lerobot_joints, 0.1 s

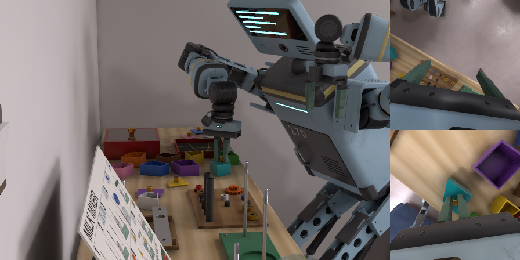R joints 148 12 -106 104 -71 75 46, 445 3 49, 0 0 -100, 64 -77 0, 15. L joints 38 118 31 118 -49 102 -140, 345 366 258, 0 0 -100, 0 100 0, 110. Torso joints 274. Base. Camera 1313 1566 537, -43 -87 -22, -90 44 1
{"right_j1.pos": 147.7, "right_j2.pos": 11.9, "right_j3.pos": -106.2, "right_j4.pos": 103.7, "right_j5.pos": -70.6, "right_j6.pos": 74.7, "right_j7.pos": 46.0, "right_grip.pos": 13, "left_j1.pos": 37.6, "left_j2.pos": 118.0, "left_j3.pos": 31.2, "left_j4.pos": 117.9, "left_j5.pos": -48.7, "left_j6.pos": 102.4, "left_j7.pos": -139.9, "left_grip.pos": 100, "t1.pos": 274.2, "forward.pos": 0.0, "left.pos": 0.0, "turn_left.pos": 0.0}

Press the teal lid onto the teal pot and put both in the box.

{"right_j1.pos": 149.1, "right_j2.pos": 13.1, "right_j3.pos": -105.0, "right_j4.pos": 104.0, "right_j5.pos": -69.0, "right_j6.pos": 76.2, "right_j7.pos": 44.2, "right_grip.pos": 0, "left_j1.pos": 37.7, "left_j2.pos": 118.0, "left_j3.pos": 31.2, "left_j4.pos": 118.0, "left_j5.pos": -48.6, "left_j6.pos": 102.5, "left_j7.pos": -139.9, "left_grip.pos": 100, "t1.pos": 274.1, "forward.pos": 0.0, "left.pos": 0.0, "turn_left.pos": 0.0}
